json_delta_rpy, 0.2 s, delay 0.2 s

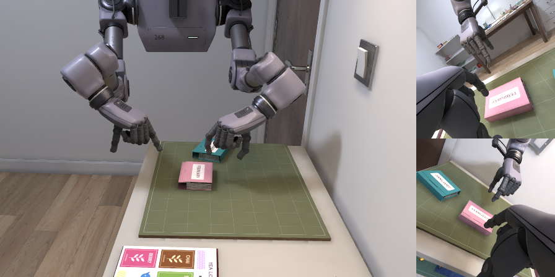R 624 -143 94, 2 8 -100, 28 96 8, 72, tips 16 -12 123, 26 105 125, 5 44 74, -11 40 66, -27 37 60. L 660 79 88, 3 -20 -98, -12 97 -20, 44, tips 16 -6 122, 24 -87 123, 5 -43 74, -11 -40 66, -27 -38 60. Base. Camera 1534 -102 512, -91 14 -40, 14 99 3

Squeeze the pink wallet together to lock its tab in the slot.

{"done": true}
